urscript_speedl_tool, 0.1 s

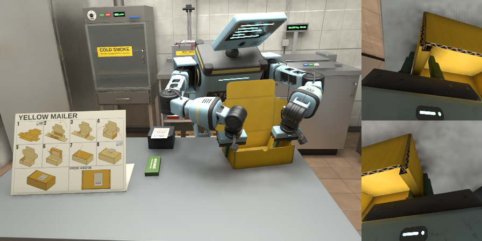R 187 554 979, -5 94 34, -99 0 -14, 9. L 418 554 1010, -6 94 34, -99 -2 -14, 37. Base. Camera 583, -1 37 93, 100 4 0

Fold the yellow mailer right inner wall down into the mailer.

speedl(in_tool([0.000, 0.000, 0.000, 0.00, 0.00, 0.00]), a=5) # right
rq_move(255) # right
speedl(in_tool([0.009, -0.006, -0.001, -0.01, 0.03, 0.01]), a=5) # left
rq_move(255) # left
set_base([0.000, 0.000, 0.00])
